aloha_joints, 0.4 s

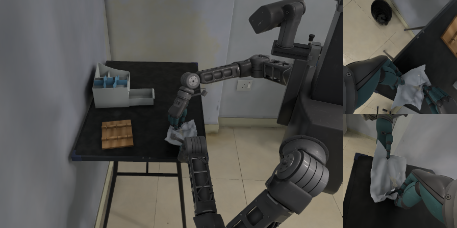R joints 61 53 -70 98 97 -57 -38, 525 -166 797, -4 4 -100, 30 95 3, 6, tips 15 31 124, 15 61 127, 6 43 75, -10 40 67. L joints 28 31 -49 122 45 -72 161, 452 -35 826, 27 -93 -26, -13 -30 94, 0, tips 18 -46 125, 22 -57 128, 5 -38 121, -13 -47 122. Torso joints 235. Base. Camera 175 897 1737, 27 -74 -61, -94 -35 2
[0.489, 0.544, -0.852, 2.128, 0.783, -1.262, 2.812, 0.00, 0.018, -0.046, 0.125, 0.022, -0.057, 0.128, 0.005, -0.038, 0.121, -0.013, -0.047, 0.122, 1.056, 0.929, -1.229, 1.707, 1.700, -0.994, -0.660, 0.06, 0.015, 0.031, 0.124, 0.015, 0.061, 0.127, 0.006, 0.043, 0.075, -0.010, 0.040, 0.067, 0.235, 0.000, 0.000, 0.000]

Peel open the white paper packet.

[0.488, 0.544, -0.852, 2.129, 0.781, -1.263, 2.814, 0.00, 0.022, -0.091, 0.095, 0.018, -0.021, 0.109, 0.006, -0.034, 0.118, -0.013, -0.047, 0.122, 1.055, 0.935, -1.238, 1.739, 1.640, -0.952, -0.551, 0.00, 0.015, 0.038, 0.124, 0.017, 0.049, 0.125, 0.006, 0.043, 0.075, -0.010, 0.040, 0.067, 0.235, 0.000, 0.000, 0.000]
